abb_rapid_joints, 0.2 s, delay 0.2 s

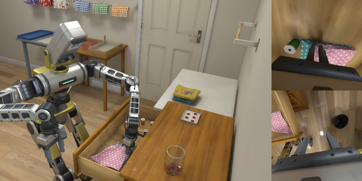R joints 115 64 -105 104 -80 89 24, 441 -310 941, 10 2 -100, 26 -97 0, 62. L joints 82 21 -105 72 -86 72 -115, 492 105 712, -10 -3 -99, 26 -97 0, 14. Torso joints 311. Base. Camera 1135 -681 1644, -55 70 -46, 77 64 5
T_ROB_R: MoveAbsJ [114.5,64.0,-104.9,104.2,-80.4,89.4,24.0], vmax, fine, tool0;
T_ROB_R: g_MoveTo 62.0;
T_ROB_L: MoveAbsJ [81.6,21.2,-105.4,71.8,-86.0,72.5,-114.9], vmax, fine, tool0;
T_ROB_L: g_MoveTo 14.2;
Set_torso [311.5];
Set_base [0.0,0.0,0.0];

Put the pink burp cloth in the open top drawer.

T_ROB_L: MoveAbsJ [81.5,20.2,-105.2,70.9,-85.8,72.7,-114.8], vmax, fine, tool0;
T_ROB_L: g_MoveTo 6.7;
Set_base [-0.1,0.0,0.0];
